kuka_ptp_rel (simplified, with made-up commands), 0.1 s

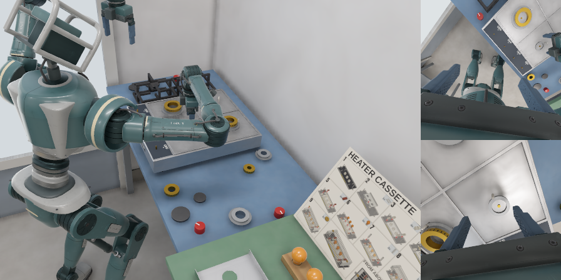R joints 81 56 -74 110 -92 99 103, 430 -251 155, 0 0 -100, -77 -64 0, 80. L joints 151 12 -109 80 -32 99 -118, 352 22 462, 0 0 -100, 0 -100 0, 110. Torso joints 343. Base. Camera -634 -951 1066, 68 38 -62, 53 -85 6

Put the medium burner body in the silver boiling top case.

R: PTP_REL {A1 -1.14, A2 5.33, A3 0.64, A4 1.96, A5 0.55, A6 -1.20, A7 -5.39}
